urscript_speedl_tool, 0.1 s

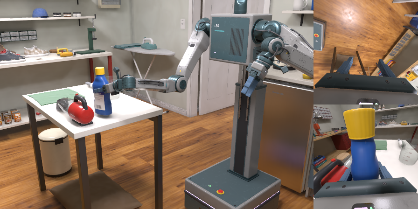R -318 429 1610, -80 28 53, 55 -1 84, 66. L 366 332 1169, -46 88 -14, -46 -37 -81, 78. Camera 1389, 0 31 95, 100 1 0

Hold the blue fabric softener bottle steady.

speedl(in_tool([-0.010, -0.103, -0.178, 0.16, -0.21, -0.08]), a=5) # right
rq_move(126) # right
speedl(in_tool([-0.049, 0.046, 0.088, 0.04, -0.13, 0.55]), a=5) # left
rq_move(74) # left
